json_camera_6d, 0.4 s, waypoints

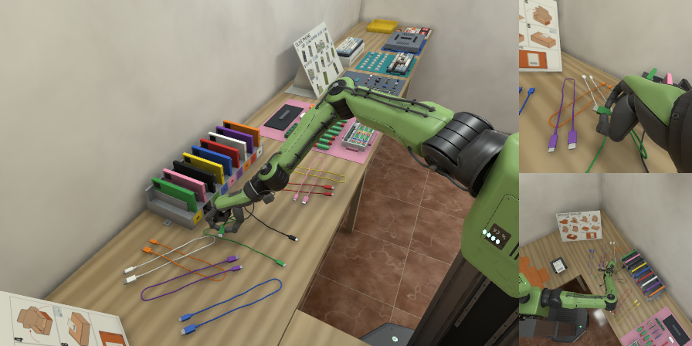R -109 168 952, -23 92 30, -97 -24 -2, 4, tips 20 33 107, 19 60 108, 6 45 62, -10 43 56. Base. Camera 789, -2 -78 -63
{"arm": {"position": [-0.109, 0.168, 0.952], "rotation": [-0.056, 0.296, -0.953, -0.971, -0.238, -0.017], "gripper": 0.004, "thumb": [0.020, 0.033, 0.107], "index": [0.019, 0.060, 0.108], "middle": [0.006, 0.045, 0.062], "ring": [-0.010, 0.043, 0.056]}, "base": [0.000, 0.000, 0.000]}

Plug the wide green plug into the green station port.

{"arm": {"position": [-0.082, 0.128, 0.957], "rotation": [-0.386, 0.454, -0.803, -0.845, -0.523, 0.111], "gripper": 0.000, "thumb": [0.020, 0.050, 0.097], "index": [0.021, 0.043, 0.098], "middle": [0.006, 0.045, 0.062], "ring": [-0.010, 0.043, 0.056]}, "base": [0.000, 0.000, 0.000]}
